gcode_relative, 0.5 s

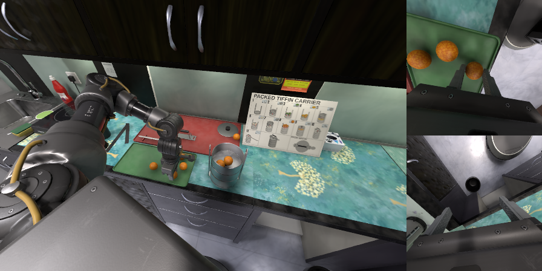R 355 -523 327, 0 0 -100, 0 100 0, 110. L 362 370 37, -3 8 -100, -94 -33 0, 39. Base. Head 33 44. Camera 119 44 657, 61 39 -69, 54 -84 0

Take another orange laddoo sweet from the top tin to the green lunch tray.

T2 G91 G1 X-0.8 Y1.0 Z5.0 A-8.8 B-2.0 C-1.5 S33.0
